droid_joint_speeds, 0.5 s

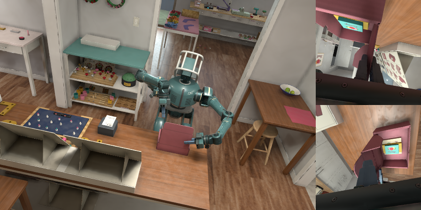R joints 134 26 -107 70 -61 81 -46, 560 -119 281, 39 21 -90, -92 6 -39, 0. L joints 98 29 -96 53 -20 70 -78, 608 71 136, -2 -91 -42, 100 -2 0, 8. Torso joints 241. Base. Camera 1743 -128 1233, -80 -3 -59, -15 98 16

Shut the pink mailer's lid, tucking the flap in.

[-0.18, -0.84, -0.06, -1.09, -0.18, 0.19, -0.27, 1.00, 0.00, 0.00, 0.00, 0.00, 0.00, 0.00, 0.00, 0.94, 0.000, 0.000, 0.000, 0.000]
